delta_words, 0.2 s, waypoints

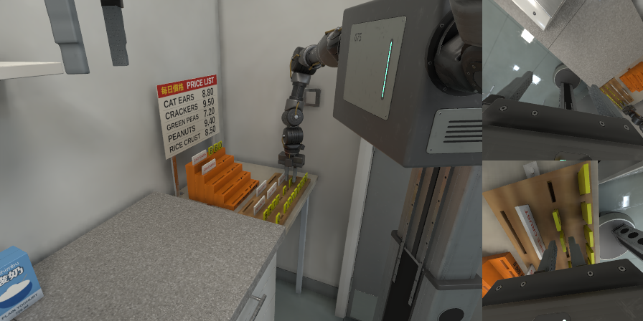R 216 579 1167, 0 100 0, 89 0 -46, 24. L -169 13 360, 0 100 0, -3 0 100, 110. Base. Camera 1435, -1 38 92, 100 2 0

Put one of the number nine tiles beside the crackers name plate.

R down 10 tipaway 0 L right 0
